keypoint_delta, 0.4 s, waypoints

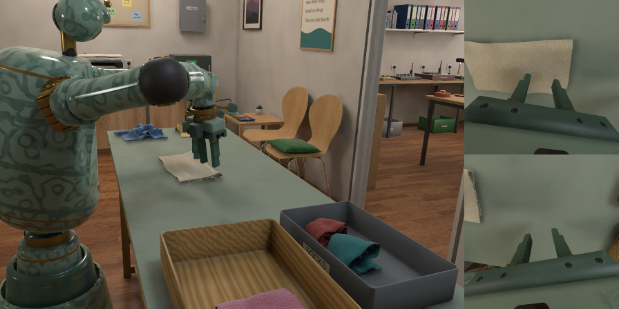R -54 331 1090, 11 99 8, 68 -2 -73, 40. L -114 387 1364, -2 99 11, 18 11 -98, 43. Base. Camera 469, 1 28 96, 100 -2 0

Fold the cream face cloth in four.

R510498475522496514494501494 L534517457511501503477502492 B500500500
